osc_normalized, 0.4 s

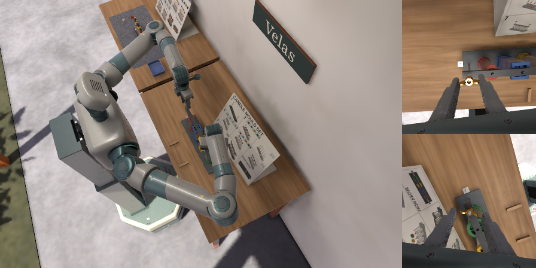R 454 -264 1040, 0 0 -100, -86 51 0, 54. L 455 82 1048, 0 0 -100, 8 -100 0, 40. Base. Camera 227 -739 2335, 15 43 -89, 89 -44 -6

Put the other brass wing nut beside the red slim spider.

[0.000, 0.000, 0.000, 0.000, 0.000, 0.000, 0.15, -0.006, -0.003, -0.075, 0.000, 0.000, 0.000, 0.98, 0.000, 0.000, 0.000]
